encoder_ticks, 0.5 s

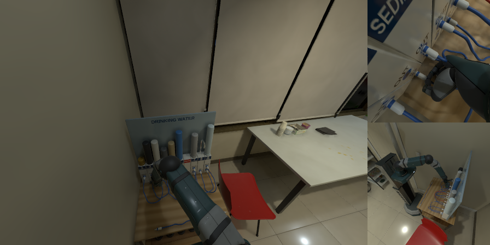R joints -26 74 78 9 125, 623 299 833, 31 70 -65, 7 -69 -72, 0, tips 18 40 107, 19 55 108, 7 45 63. Torso joints 802. Camera 24 157 1775, 83 -16 -54, -19 -98 0
1750,2893,2936,2153,3476,0,18,40,107,19,55,108,7,45,63,802

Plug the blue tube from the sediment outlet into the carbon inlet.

1756,2893,2940,2094,3515,0,20,54,98,22,41,99,7,45,64,802
